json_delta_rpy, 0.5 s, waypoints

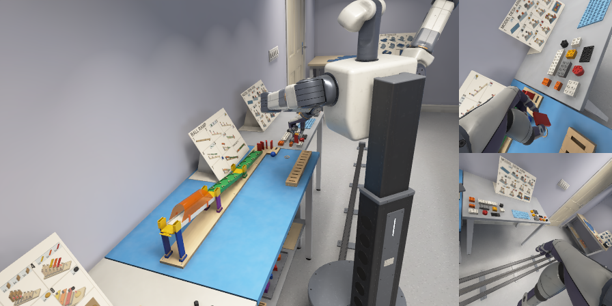R 409 -473 334, 0 0 -100, 100 0 0, 96, tips 15 -12 123, 21 106 124, 4 106 125, -13 107 122, -28 104 102. L 585 -9 112, -5 17 -98, -95 -31 -1, 13, tips 15 -26 124, 15 -64 126, 6 -44 65, -9 -41 58, -21 -40 53. Base. Camera -959 860 842, 87 -26 -42, -33 -94 -9

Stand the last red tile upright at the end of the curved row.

{"right": {"position": {"x": -0.1, "y": -0.1, "z": -0.1}}, "left": {"position": {"x": 52.5, "y": 42.5, "z": 16.6}, "rotation": {"roll": -0.4, "pitch": 0.2, "yaw": -32.4}, "grip": 0.00, "thumb": {"thumb_x": 0.4, "thumb_y": -9.3, "thumb_z": -2.0}, "index": {"index_x": 1.4, "index_y": 9.0, "index_z": -2.0}, "middle": {"middle_x": 0.0, "middle_y": -1.0, "middle_z": -2.5}, "ring": {"ring_x": -0.6, "ring_y": -2.3, "ring_z": -2.1}, "little": {"little_x": -0.2, "little_y": -1.5, "little_z": -2.0}}}
